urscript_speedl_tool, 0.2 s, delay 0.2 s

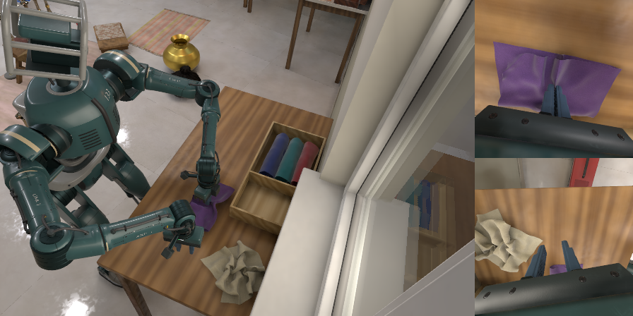R -102 984 461, -1 100 0, -98 -1 18, 31. L -47 1077 701, 1 100 0, 45 0 89, 3. Base. Camera 1102, 5 76 65, 100 -6 0

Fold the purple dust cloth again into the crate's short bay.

speedl(in_tool([0.000, 0.000, 0.000, 0.00, 0.00, 0.00]), a=5) # right
rq_move(183) # right
speedl(in_tool([0.000, -0.001, -0.050, 0.00, 0.00, 0.00]), a=5) # left
rq_move(247) # left
set_base([0.000, 0.000, 0.00])
